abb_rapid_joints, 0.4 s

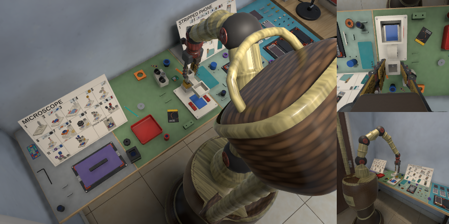R joints 32 15 31 95 0 38 159, 493 -286 970, 1 0 -100, 19 98 0, 41. Torso joints 277. Base. Camera 42 404 2092, 29 -35 -89, -73 -68 3
MoveAbsJ [31.9,15.1,31.3,95.3,0.2,37.7,158.9], vmax, fine, tool0;
g_MoveTo 41.1;
Set_torso [276.9];
Set_base [0.0,0.0,0.0];

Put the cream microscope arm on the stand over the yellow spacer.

MoveAbsJ [31.8,17.4,32.8,94.7,-0.1,34.7,159.2], vmax, fine, tool0;
g_MoveTo 31.9;
Set_base [0.1,0.2,0.0];
